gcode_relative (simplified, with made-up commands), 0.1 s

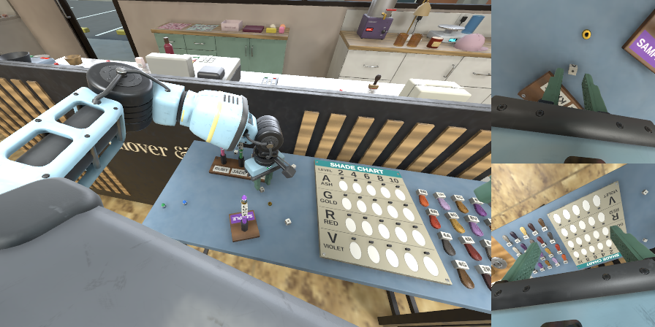R 399 -280 1180, 0 0 -100, 0 100 0, 110. L 504 117 894, 0 -1 -100, -79 61 -1, 31. Base. Head 22 47. Camera 147 30 1386, 63 26 -73, 38 -92 0

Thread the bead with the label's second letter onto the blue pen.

T2 G91 G1 X0.0 Y-0.1 Z-8.0 A0.4 B0.2 C0.5 S30.6
